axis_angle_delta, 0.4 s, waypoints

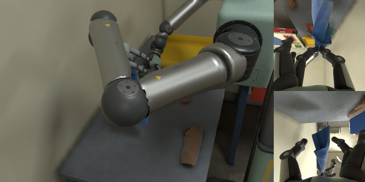R 457 -103 191, 1 89 -46, -100 1 -1, 69, tips 0 -44 145, 23 102 129, 0 43 147, -23 102 129. L 452 107 436, 0 -64 -77, 100 0 0, 0, tips 0 8 146, 23 -78 145, 0 -8 148, -23 -78 145. Base. Camera 60 932 998, 32 -73 -61, -94 -35 -7

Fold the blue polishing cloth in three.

right position: 0.0 0.0 0.0; gripper: 7.0; thumb: 0.0 0.0 0.0; index: 0.0 0.0 0.0; middle: 0.0 0.0 0.0; ring: 0.0 0.0 0.0
left position: 0.0 0.0 0.0; gripper: 0.0; thumb: 0.0 -2.1 -1.2; index: 0.0 0.0 0.0; middle: 0.0 3.3 -2.0; ring: 0.0 0.0 0.0
base: 0.0 0.0 0.0
